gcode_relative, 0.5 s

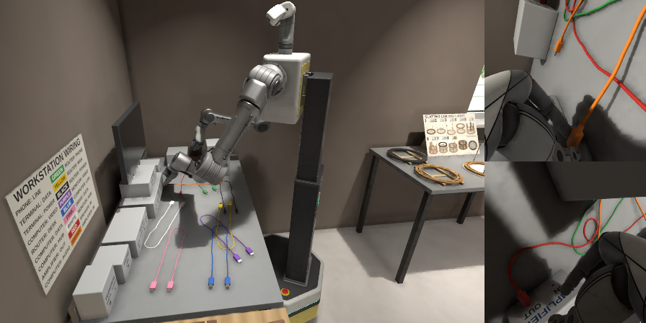R 643 -171 116, 71 -16 -68, -41 69 -59, 14, tips 15 29 134, 16 73 136, 7 47 80, -11 43 71. L 619 193 39, 54 26 -80, -43 90 1, 6, tips 16 -36 134, 18 -67 136, 7 -48 68, -11 -46 60. Base. Camera -208 1281 776, 30 -85 -42, -94 -34 1

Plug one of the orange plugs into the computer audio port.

T1 G91 G1 X0.0 Y0.0 Z0.0 A0.0 B0.0 C0.0 S14.5
T2 G91 G1 X-8.7 Y-3.5 Z-1.1 A-1.0 B1.4 C2.3 S5.7
T2 M100 (thumb) -0.5 1.3 0.9
T2 M100 (index) -1.0 -0.5 -0.1
T2 M100 (middle) 0.1 1.6 6.8
T2 M100 (ring) 0.1 2.2 9.5
